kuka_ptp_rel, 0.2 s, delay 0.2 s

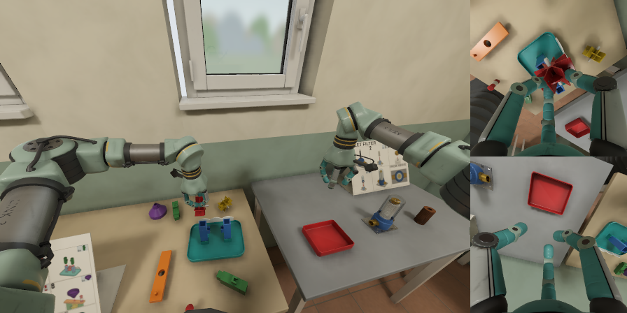R joints 101 26 -91 60 -129 123 71, 627 -237 318, 1 -5 -100, -17 98 -5, 38, tips 0 -47 146, 15 9 147, -15 8 147. L joints 104 45 -107 106 -116 95 45, 510 242 233, 10 2 -99, 96 25 10, 19, tips 0 37 146, 6 -4 147, -7 -4 146. Torso joints 406. Base. Head 12 30. Camera 116 19 687, 85 17 -50, 20 -98 0

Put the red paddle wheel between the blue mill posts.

R: PTP_REL {A1 0.04, A2 0.01, A3 -0.01, A4 0.05, A5 0.00, A6 0.03, A7 0.02}
R: GRIP(38.3)
L: PTP_REL {A1 -1.32, A2 -1.77, A3 -1.52, A4 0.26, A5 -0.43, A6 -2.86, A7 4.06}
L: GRIP(4.5)
